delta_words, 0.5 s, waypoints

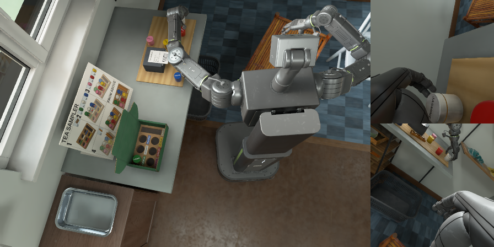R 448 1150 821, 0 100 0, -91 0 41, 81, tips 13 -10 103, 18 89 104, 3 90 105, -11 90 102, -24 88 86. L -148 1228 1053, -32 91 27, -64 0 -76, 55, tips 13 -6 104, 20 -73 105, 5 -73 105, -8 -34 55, -18 -33 49. Base. Camera 2095, -10 95 30, 99 10 0

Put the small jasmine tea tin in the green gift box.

R right 0t500500500i500500500m500500500r500500500l500500500 L down 1 close 22t500488500i500514500m500512500r500500499l501500500 B500500500
